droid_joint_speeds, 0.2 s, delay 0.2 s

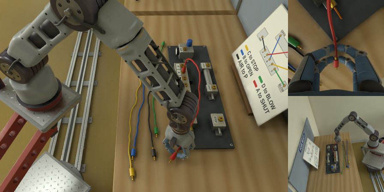R joints 77 41 100 0 35 14, 402 -578 34, 1 -7 -100, -2 -100 7, 2, tips 19 -9 143, 18 9 143, -18 12 144, -18 -12 143. Torso joints 432. Base. Camera 18 -694 828, 51 36 -78, 58 -82 0

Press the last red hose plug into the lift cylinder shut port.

[-0.33, -0.33, 0.49, 0.02, -1.45, 0.67, 1.00, 0.000, 0.000, 0.000, 0.000, 0.000, 0.000, 0.000, 0.000, 0.000, 0.000, 0.000, 0.000, 0.000, 0.000, 0.000, 0.00]
